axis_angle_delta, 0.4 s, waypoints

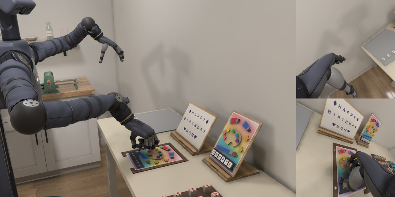R 503 -405 13, 0 0 -100, 88 -47 0, 10, tips 18 29 106, 17 65 107, 6 43 73, -10 40 65, -21 39 59. L 498 167 280, 0 0 -100, -100 0 0, 96, tips 15 12 123, 21 -106 124, 4 -106 125, -13 -107 122, -28 -104 102. Camera 254 -1282 495, 28 91 -29, 95 -30 -4

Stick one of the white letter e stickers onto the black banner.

right position: 3.4 14.4 1.8; rotation: 0.00 0.00 1.00 16.7; gripper: 1.0; thumb: 0.0 0.0 0.1; index: 0.0 0.0 0.1; middle: 0.0 0.0 0.1; ring: -0.1 0.0 0.1; little: 0.0 0.0 0.0
left position: 0.0 0.0 0.0
